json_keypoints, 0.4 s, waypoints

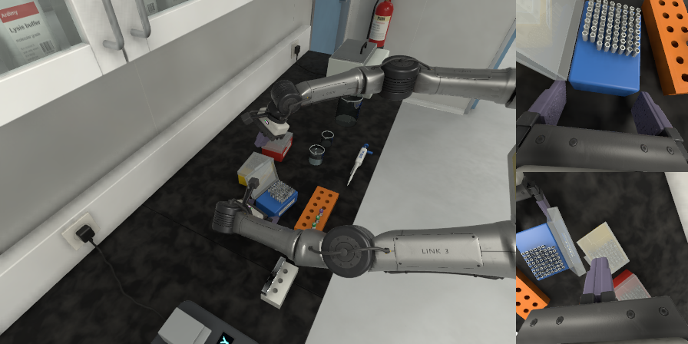R 730 49 184, 36 23 -91, 89 -38 26, 0. L 651 194 28, -18 -75 -64, -97 23 0, 94. Camera 366 682 764, 37 -61 -70, -87 -49 -2
{"right": {"points": [686.9, 21.9, 293.1, 720.8, 52.7, 181.8, 738.6, 45.2, 186.9]}, "left": {"points": [671.6, 283.9, 105.0, 595.1, 207.2, 28.2, 706.1, 181.3, 27.9]}}

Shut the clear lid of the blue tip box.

{"left": {"points": [670.4, 278.8, 101.1, 593.9, 202.2, 24.2, 704.9, 176.4, 23.9]}}
